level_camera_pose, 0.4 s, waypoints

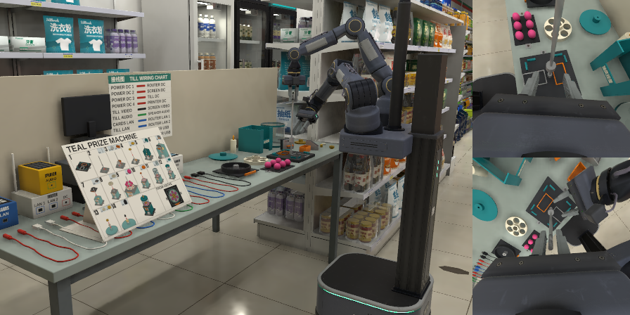R 292 213 2301, 0 100 0, 98 0 18, 19. L 326 377 2332, -56 71 -44, -62 0 78, 48. Base. Camera 518, 0 22 98, 100 -1 0
R573553825500600500598500518019 L582594833444571456438500578048 B500500500

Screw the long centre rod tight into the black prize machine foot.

R573553825501600500548500588019
